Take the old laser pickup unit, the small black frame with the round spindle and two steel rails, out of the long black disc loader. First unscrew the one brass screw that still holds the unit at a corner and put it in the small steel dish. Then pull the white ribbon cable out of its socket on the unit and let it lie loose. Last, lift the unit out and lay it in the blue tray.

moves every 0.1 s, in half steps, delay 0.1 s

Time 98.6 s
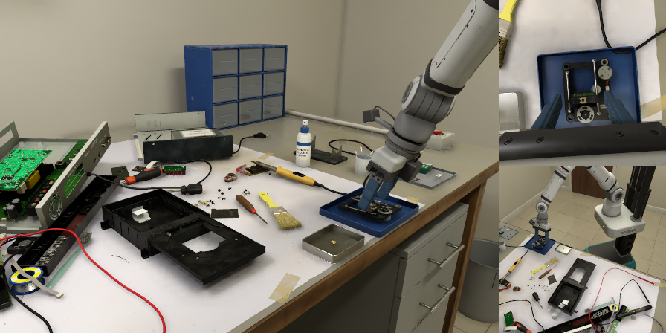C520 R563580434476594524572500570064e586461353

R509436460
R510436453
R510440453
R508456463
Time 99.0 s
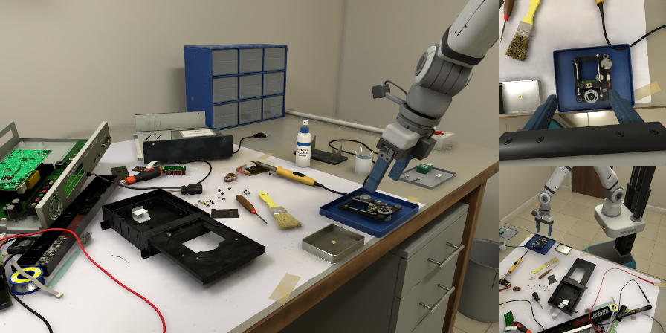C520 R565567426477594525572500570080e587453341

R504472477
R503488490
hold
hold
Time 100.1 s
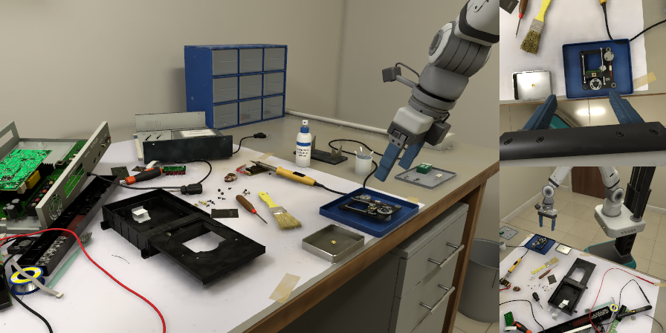C520 R566560421477594524572500570080e588448334

done
